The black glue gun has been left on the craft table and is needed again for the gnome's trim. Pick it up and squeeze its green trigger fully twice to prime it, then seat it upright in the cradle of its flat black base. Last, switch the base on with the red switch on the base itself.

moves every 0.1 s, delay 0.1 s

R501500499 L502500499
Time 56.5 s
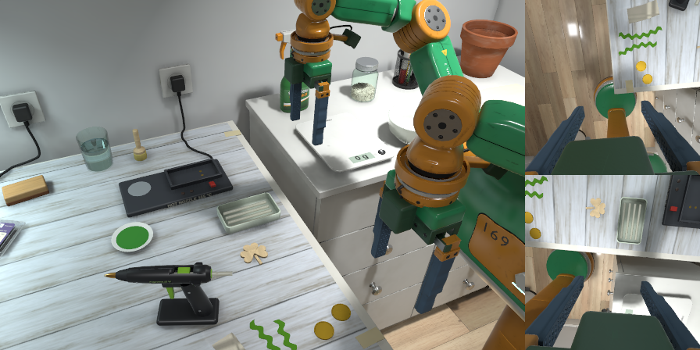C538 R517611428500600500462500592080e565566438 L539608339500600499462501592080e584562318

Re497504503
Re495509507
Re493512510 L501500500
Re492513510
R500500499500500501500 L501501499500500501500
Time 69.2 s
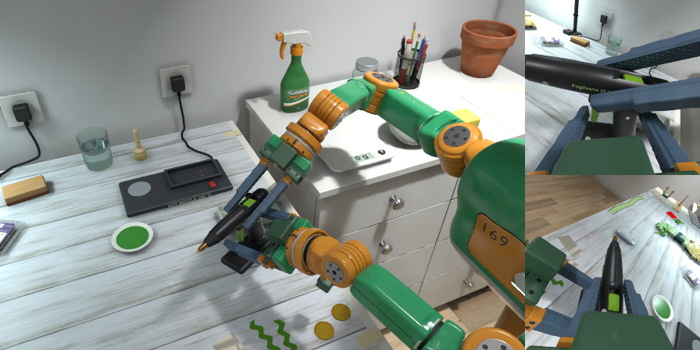C538 R485625384435556449426467558031e555605453 L486639392435538566557467576064e563621318

L505498503500500500462
L505498503
L504499502
hold
L503499500
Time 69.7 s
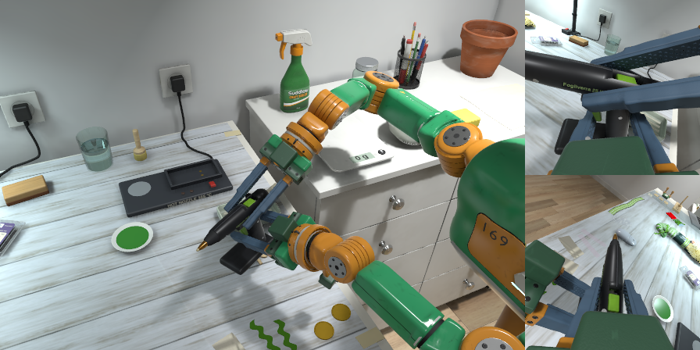C538 R486625384435556449426467558031e555605453 L487639393435538566556466575042e564621319

R501499499501500500500
hold
hold
L501500498499500501510
L499501496499500501522
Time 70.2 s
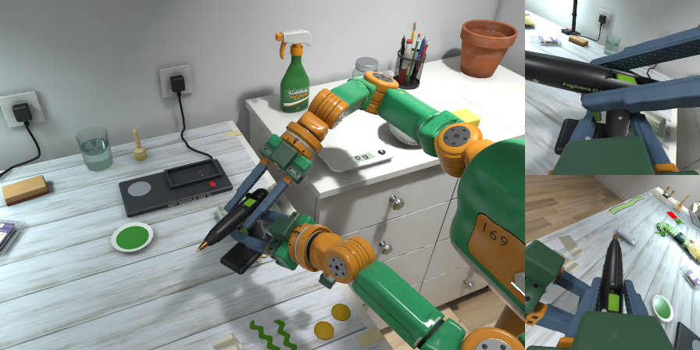C538 R486625384435556449426467558031e555605453 L487639393435538566556466575044e564621318

L499501496
L500500497500500500516
L501500498
L503499497
R500499501 L510497492
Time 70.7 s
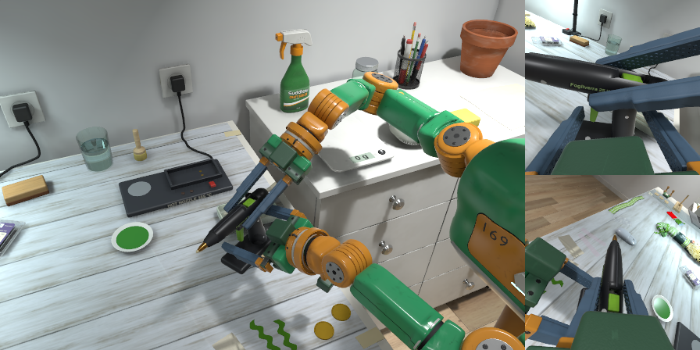C538 R485625384435557449426466558031e555605453 L486639392435538566557467575080e563621318

R496499504 L518494484e503501475
R488499511500501500500 L527490477e506502466
R481499520500502500500 L531489474e510503463
R478500533501505500500 L524492480e509503474
R477500544501509500500 L514495489e505501487
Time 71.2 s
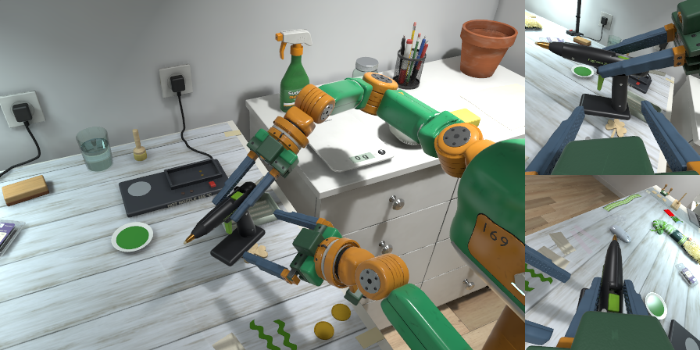C538 R477625395433557452428467561031e555605453 L498634381434537565556467576080e567623302

R478499550501511500500 L507498496
R479499552501512500500
R480499552501512500500
R480499552501513500500
R480499552501513500500
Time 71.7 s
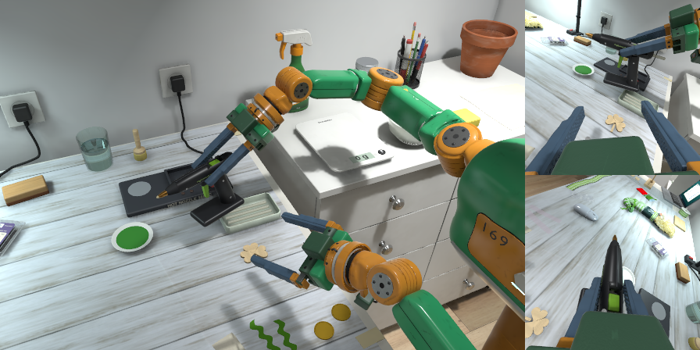C538 R466626419426558465439467572031e557604454 L498634380434537565556467576080e568623301

R480498552501513500500
R480498552502512500500
R480499552502512500500
R480501551501513500500
R482503549501513500500
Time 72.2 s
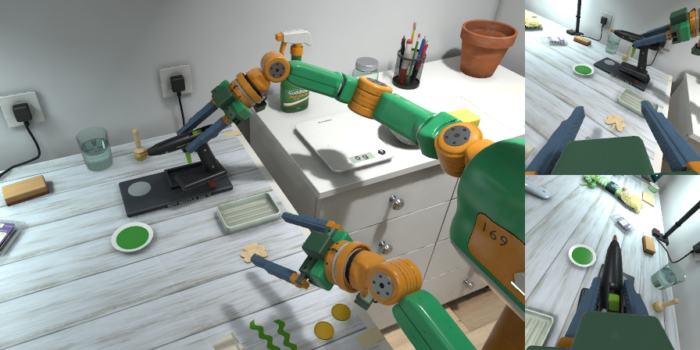C538 R454626446421559481455466583031e549608450 L498634380434538565556467576080e568623301

R486508540501510500500
R491513529501507500500
R496512515501505500500
R500507505
hold
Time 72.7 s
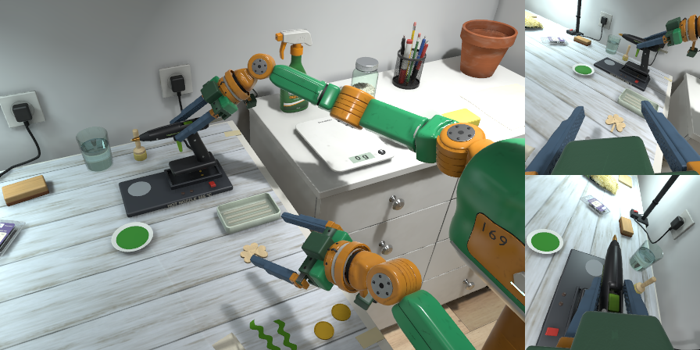C538 R449631459420559491465466587031e542608444 L498634380434538565556467576080e568623301

R503500499
R503499498
hold
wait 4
R504498498
hold
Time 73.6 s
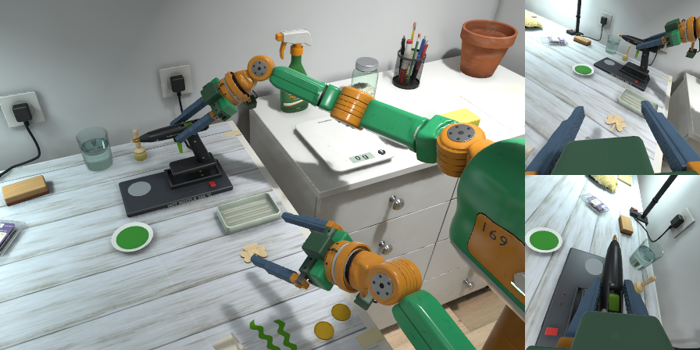C538 R449631459420559491465466587031e543608444 L498634380434537565556467576080e568623301

hold
hold
R502501498500499501500
R501504499499499502500
R502506500
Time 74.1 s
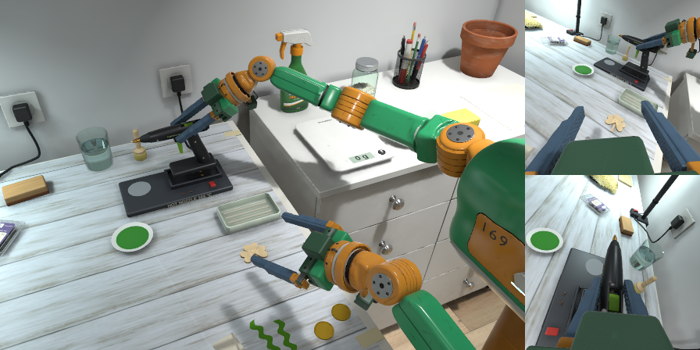C538 R449632459419558489464466587031e543609444 L498634380434537565556467576080e568623301

R502507499500500501500
R503507498500500501500
R503506498
R503506499
R503505499
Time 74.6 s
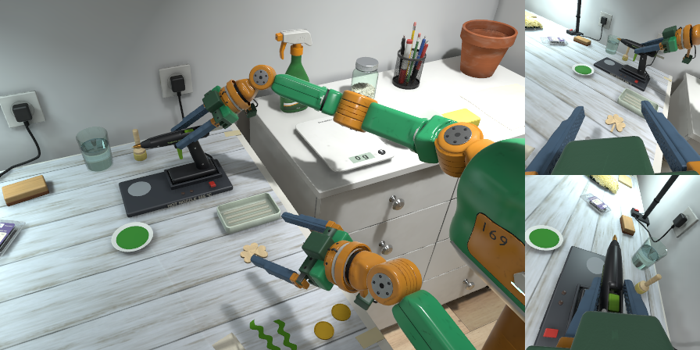C538 R449636459418557489465466587031e544611445 L498634380434537565556467576080e568623301

R503504498
hold
R503500499
hold
hold
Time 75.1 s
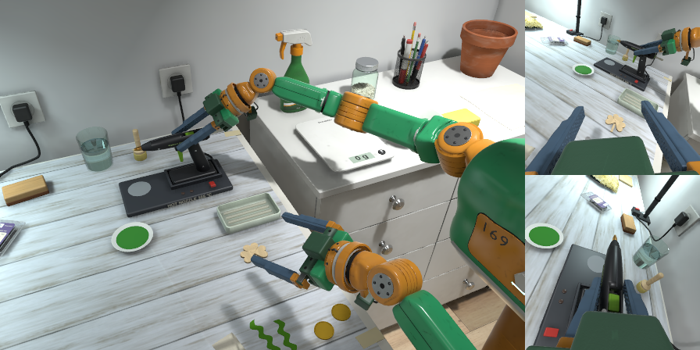C538 R449637459418557489465466587031e544611445 L499634380434537565556467576080e568623301

R502500499500500500510
R502499499500500500521
hold
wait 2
R503498499
R505494498
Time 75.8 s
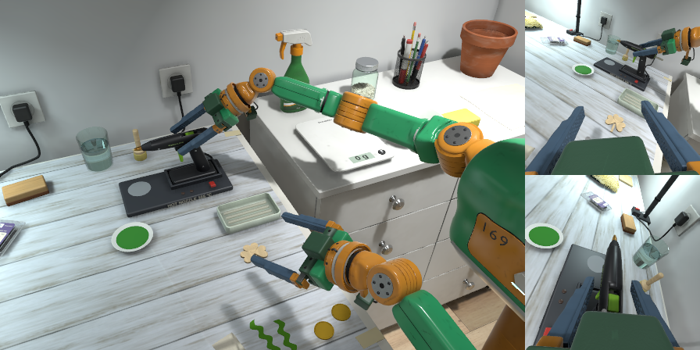C538 R449637459418557489465466587052e544611445 L499634380434537565556467576080e568623301

R509487496
R516477492500501499500
R524472486499501497478
R529484475498503493500
R531504467496504489461
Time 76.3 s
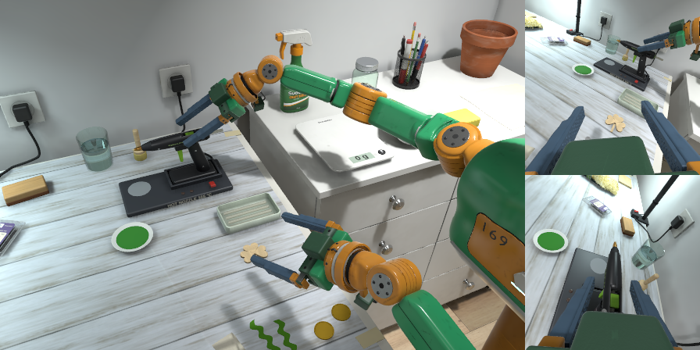C538 R456628455420559490465467588030e553606452 L499634380434537566557467576080e568623301

R526526472495505486500
R521540483495506485500
R514547495496505487500
R510546503497504489500
R507538506497504491500
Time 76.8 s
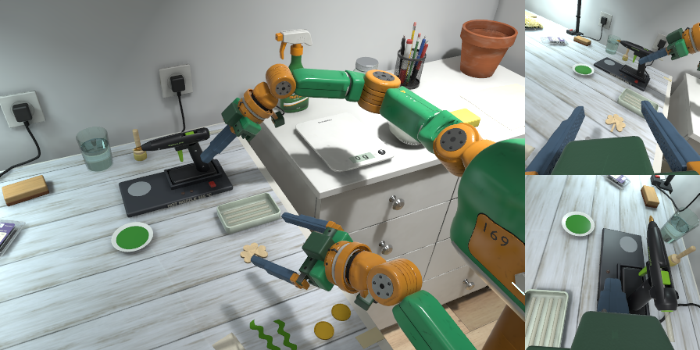C538 R466645446435575493468481593000e555606453 L498634380434538565556467576080e568623301

R505528504498503493500
R504516502499501495500
R503508501
R502502500
hold
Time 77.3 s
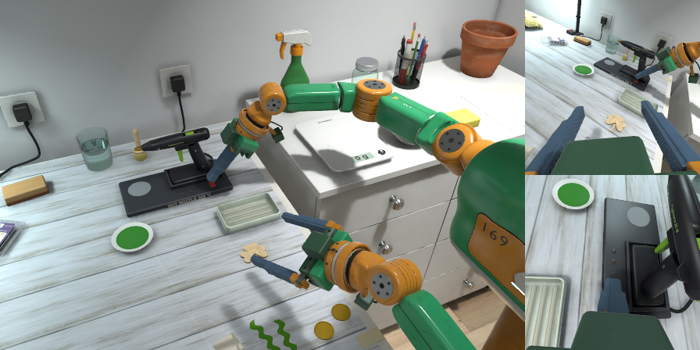C538 R467656448442581493470486594000e553609452 L498634380434537565556467576080e568623301

hold
R502499499500501500500
R502500499
R501503500
R501507500
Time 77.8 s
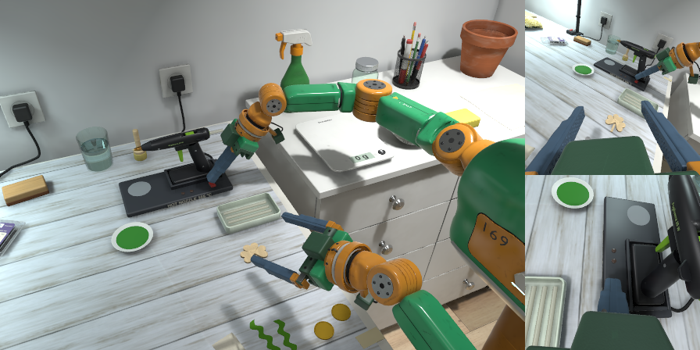C538 R467656448442581494471486595000e553609452 L499634380434537565556467576080e568623301

R502508499
R502506499501501500500
R502505500
R502505500
R502506500 L501500500
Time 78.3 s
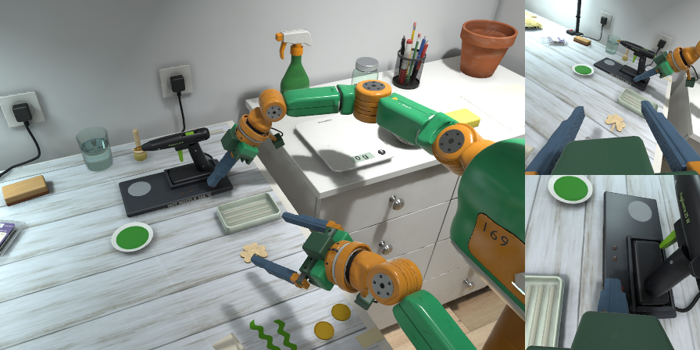C538 R467659448441581495471486595000e553609452 L499634380434537565556467576080e568623301

R501504500
hold
hold
R501497500
R503489500
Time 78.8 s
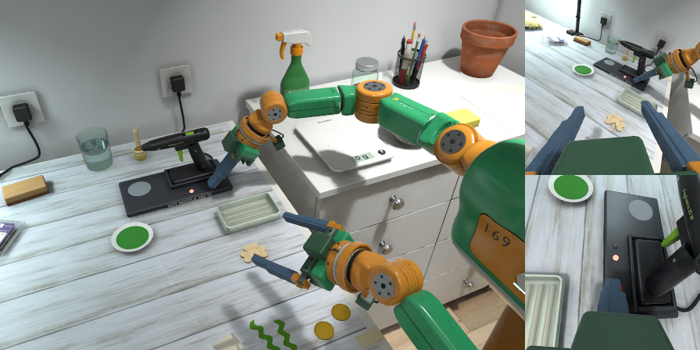C538 R467659448442581495471486595000e553609452 L499634380434537565556467576080e568623301

R512477499
R525469497 L503499499500500500500
R532467495
R533469495499499500540
R529475496499499500540
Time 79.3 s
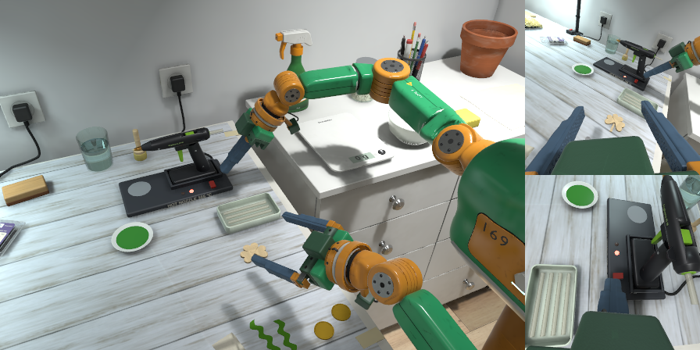C538 R480644447441581495471485595008e564596456 L499634380434538565556467576080e568623301

R523480497499500500540
R516487497500500500540
R509493498500500500540 L501499499
R505497499
hold
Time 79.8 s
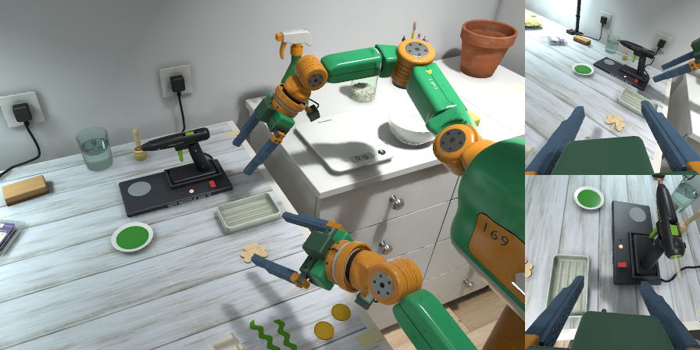C538 R485640446441581495472486595080e571591457 L499634380435538565556467576080e568623301

hold
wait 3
R500500500
hold
R500499500
hold
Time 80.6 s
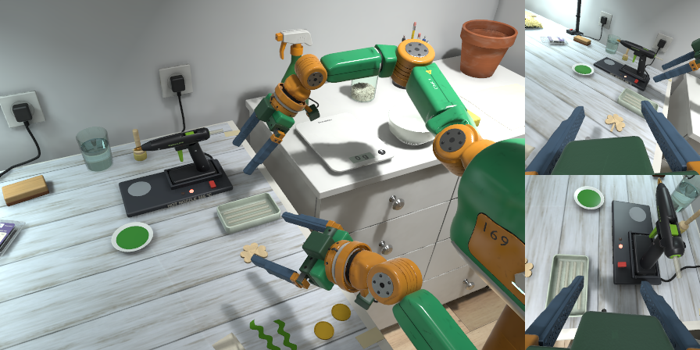C538 R485640447441581495472486595080e571591457 L499634380434538565556467576080e568623301

hold
hold
hold
hold
hold
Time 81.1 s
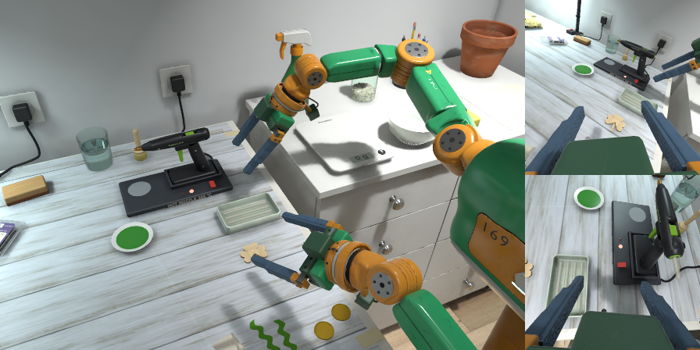C538 R485640447441581495472486595080e571591457 L499634380434538565556467576080e568623301

hold
hold
hold
hold
hold
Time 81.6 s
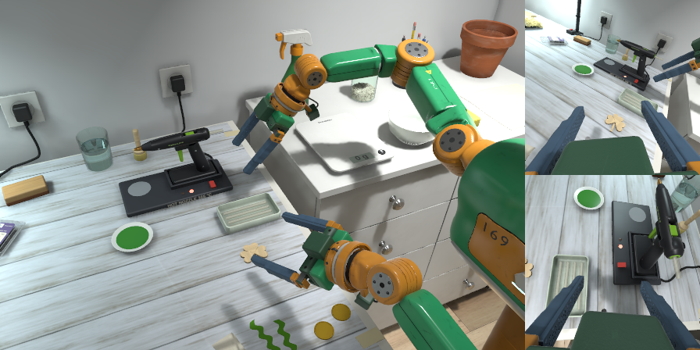C538 R485640447441581495472486595080e571591457 L499634380434538565556467576080e568623301

done
